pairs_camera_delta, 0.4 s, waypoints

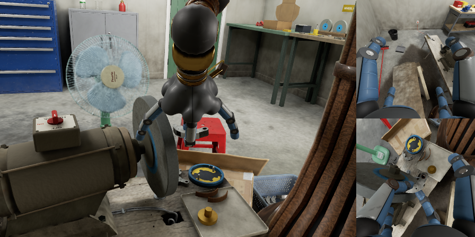R 24 40 673, -2 68 74, 3 74 -68, 11, tips 0 -19 178, 115 0 177, 0 12 176, -116 0 177. L 295 -133 1, -89 45 7, -41 -86 29, 195, tips 0 110 179, 110 0 179, 0 -110 179, -110 0 179. Base. Camera 585, 6 -92 -38

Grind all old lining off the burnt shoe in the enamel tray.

R: position x=+7 y=-5 z=-10 rotation rx=+0.1 ry=-0.1 rz=-0.2 grip=-11 thumb thumb_x=-1 thumb_y=+18 thumb_z=-12 index index_x=+0 index_y=+0 index_z=+0 middle middle_x=+4 middle_y=-14 middle_z=-9 ring ring_x=+0 ring_y=+0 ring_z=+0 | L: position x=+0 y=+0 z=+0 | base forward=+0 left=+0 turn_left=+0.0
